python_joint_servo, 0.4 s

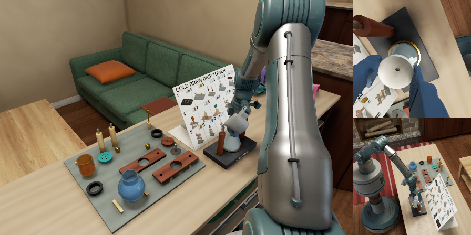R joints 36 43 94 2 41 -96, 520 -346 122, 3 1 -100, -85 53 -2, 54. Torso joints 229. Base. Camera -33 223 713, 73 -39 -56, -47 -88 0
arm.servo_j([0.626, 0.759, 1.640, 0.039, 0.717, -1.671])
arm.gripper.move(0.054)
torso.move(0.229)
base.move(0.000, 0.000, 0.000)

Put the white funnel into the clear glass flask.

arm.servo_j([0.626, 0.774, 1.643, 0.040, 0.699, -1.672])
arm.gripper.move(0.050)
